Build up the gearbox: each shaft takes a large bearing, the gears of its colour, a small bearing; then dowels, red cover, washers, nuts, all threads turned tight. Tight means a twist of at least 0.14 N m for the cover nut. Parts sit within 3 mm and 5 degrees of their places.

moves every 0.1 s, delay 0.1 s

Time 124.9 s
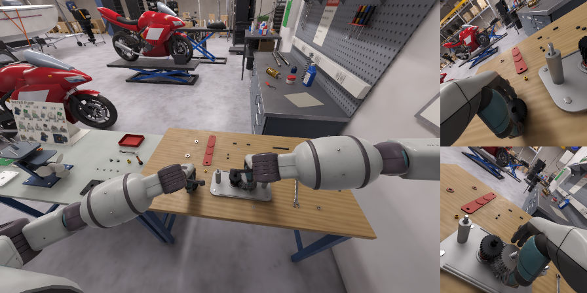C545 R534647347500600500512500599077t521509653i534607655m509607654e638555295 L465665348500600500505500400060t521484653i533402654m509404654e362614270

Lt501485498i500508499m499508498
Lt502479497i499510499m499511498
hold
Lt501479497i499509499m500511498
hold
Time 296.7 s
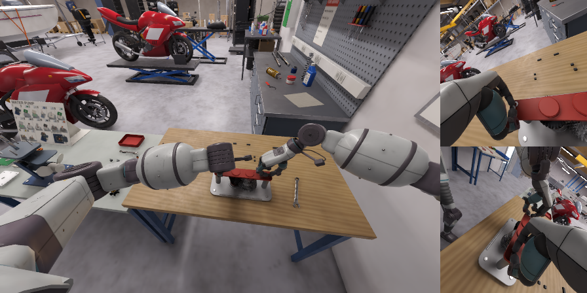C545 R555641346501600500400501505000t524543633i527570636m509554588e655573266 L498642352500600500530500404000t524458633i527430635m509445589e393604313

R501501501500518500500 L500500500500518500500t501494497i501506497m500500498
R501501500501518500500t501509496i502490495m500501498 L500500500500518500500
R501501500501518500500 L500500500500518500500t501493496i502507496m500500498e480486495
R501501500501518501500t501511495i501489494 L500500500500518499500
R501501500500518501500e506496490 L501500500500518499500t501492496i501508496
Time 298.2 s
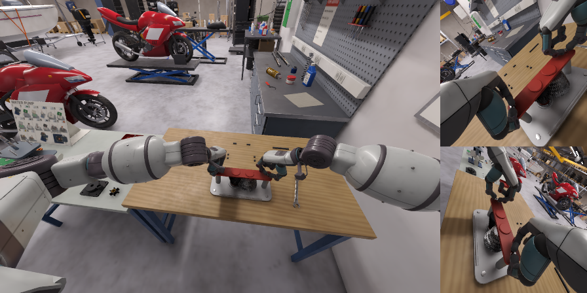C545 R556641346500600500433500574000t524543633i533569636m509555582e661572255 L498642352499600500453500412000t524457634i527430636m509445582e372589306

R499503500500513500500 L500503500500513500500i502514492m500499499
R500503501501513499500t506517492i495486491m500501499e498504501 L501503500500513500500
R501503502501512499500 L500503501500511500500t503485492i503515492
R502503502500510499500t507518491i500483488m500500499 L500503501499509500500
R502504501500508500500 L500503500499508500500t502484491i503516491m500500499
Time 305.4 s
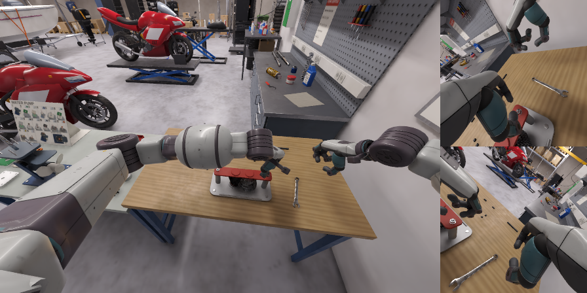C545 R607624345500600500486500599013t524534633i526582636m508554593e671555222 L556635345500600499430499428013t524465633i526418635m509446592e421591332

hold
hold
hold
L499503500t500497500i500503500
L498505500t500496500i500504500
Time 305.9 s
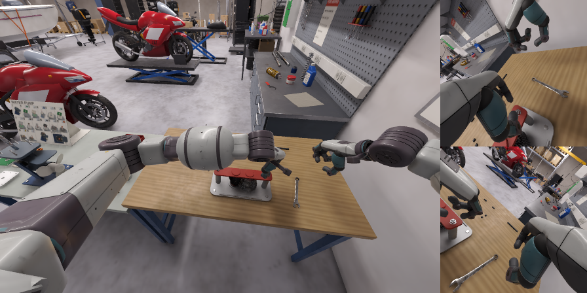C545 R607624346500600500486500599013t524534633i526582636m508554593e671555222 L556636345500600500430500428013t524465633i526418635m509446592e422591332

L498508500i500504500
L499509501t500497500
L500510501t500502500i500501500
R500500500 L500509500t501497498i501505498m500500498
L501507500t500500501i500501500m499500501
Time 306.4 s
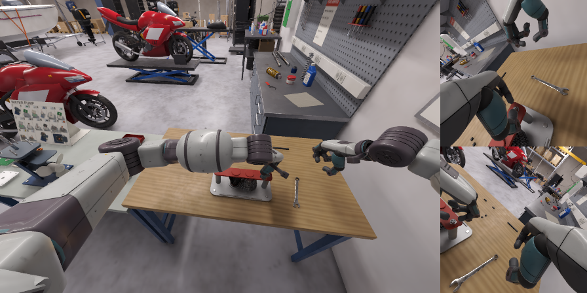C545 R607624345500600500486500599013t524534633i526582636m508554593e671555222 L556640345500600500430500428007t524462633i526423635m509446592e421593331

L500507500t500499500i500502500m499500500
Lt500500501i500498501m500500501
hold
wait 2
L500500500500499500500
L500500500500492500500
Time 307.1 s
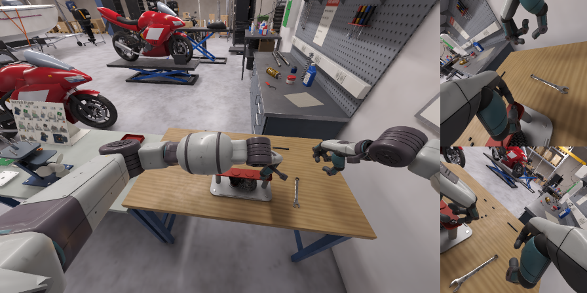C545 R607624345500600500486500599013t524534633i526582636m508554593e671555222 L556642345500600500430500428006t524461633i527423635m509446592e421595330

L500500499500486500500e509506499
L500500499500488500500
hold
hold
hold
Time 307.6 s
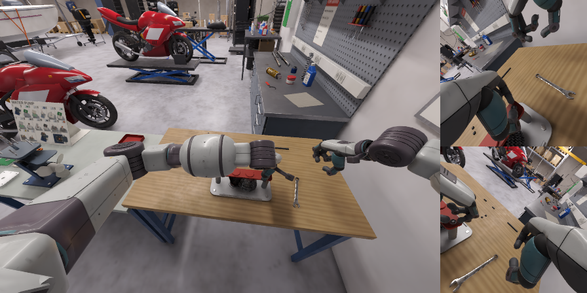C545 R607624346500600500486500599013t524534633i526582636m508554593e671555222 L555642345500600500441500419006t524461633i527423635m509446592e424597330

hold
hold
L501500501
hold
hold
hold
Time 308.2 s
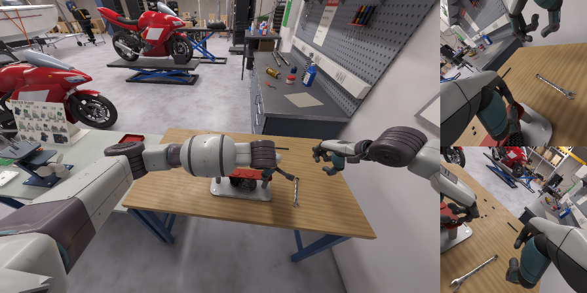C545 R607624346500600500486500599013t524534633i526582636m508554593e671555222 L556642346500600500441500419006t524461633i527423635m509446592e424597330

Lt500496500i500503500
Lt500495500i500504500
Lt500495500i500504500
Lt500501500i500504501
Li500504500
Li501505500
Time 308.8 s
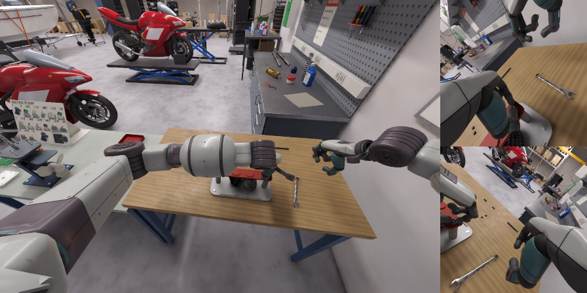C545 R607624346500600500486500599013t524534633i526582636m508554593e672555222 L556642346500600500441500419001t524458634i527428635m509446592e424597330

Li501505500
Lt500496498i500503498
L500501499500502500500t500494498i500502498m500500498
L500503499500504500500t501493498i501504497m500500497
L500503500500506500500t501493498i501506497m500500496
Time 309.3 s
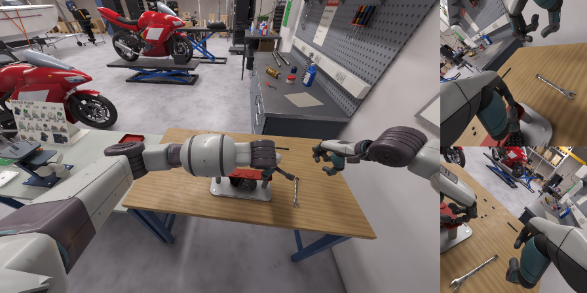C545 R607624346500600500486500599013t524534633i526582636m508554593e671555222 L556642346500600500441500420000t524459633i527431636m509446592e424597330

L500503500500507500500m500500497
L500503500500507500500t501493498i502507497m500500497
L500503500500507500500t501492497i502508496
L500503500500507500500
L501503500500507500500
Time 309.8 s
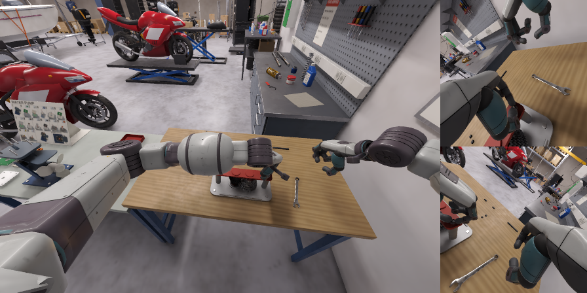C545 R607624346500600500486500599013t524534633i526582636m508554593e672555222 L556642346500600500432500427000t525458633i528430636m509446587e422595330

L501503500500507500500t500491497i501509495m500500498
L501503500500508500500
L501503500500508500500t500490496i501511494m500500498
L501503500499507500500e496494502
L501503501500507500500t500489496i502512494m500500499
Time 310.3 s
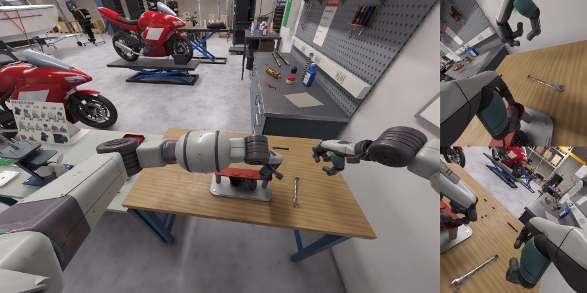C545 R607624346500600500486500599013t524534633i526582636m508554593e672555222 L556642346500600500423500436000t525458633i527430636m509446585e420593330

L501503501500507500500
L501503500500507500500t500487495i502512493m500500499
L500503500500507500500
L500503501500507500500t501486493i503513492m500499498
L501504501500508500500
